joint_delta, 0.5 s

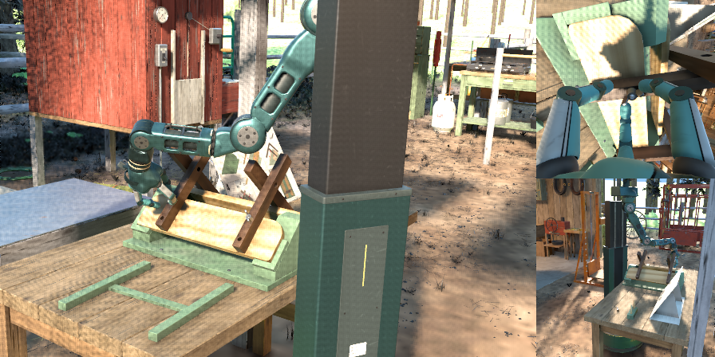R joints -64 24 71 -23 -81 154, 370 308 143, 36 -61 -71, -26 -80 55, 40, tips 0 -30 153, 27 15 152, -20 12 151. Torso joints 799. Base. Camera -1286 780 641, 88 -42 -25, -42 -91 4

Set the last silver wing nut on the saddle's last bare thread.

R506508495535480445506t500499500i500501500m493503501 B500500500
